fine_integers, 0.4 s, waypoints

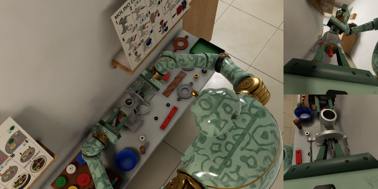R 516 -53 952, 24 70 -67, 94 0 34, 23. L 516 80 951, 0 -100 0, -100 0 0, 39. Base. Camera -12 465 2315, 34 -34 -88, -79 -61 -7
51585,-5291,95220,-17171,-19826,-10841,2331,51603,7971,95090,12088,-12077,12047,3886,0,0,0

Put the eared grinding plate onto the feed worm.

51502,-7079,95204,-17213,-19638,-10907,2331,51621,9689,95078,12096,-12083,12046,3889,25,-2,1
